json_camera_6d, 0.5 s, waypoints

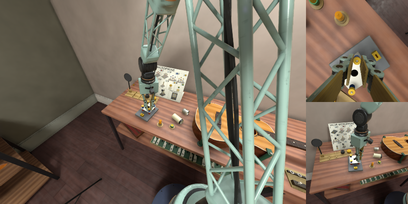R -30 42 792, 0 74 67, -98 13 -14, 19. Base. Head -5 42. Camera 653, 0 -74 -67
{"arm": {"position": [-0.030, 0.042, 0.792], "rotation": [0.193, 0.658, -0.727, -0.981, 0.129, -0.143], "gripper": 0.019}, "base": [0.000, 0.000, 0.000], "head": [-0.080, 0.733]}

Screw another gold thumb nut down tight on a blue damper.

{"arm": {"position": [-0.030, 0.044, 0.794], "rotation": [-0.534, 0.567, -0.627, -0.845, -0.357, 0.398], "gripper": 0.000}, "base": [0.000, 0.000, 0.000], "head": [-0.080, 0.733]}
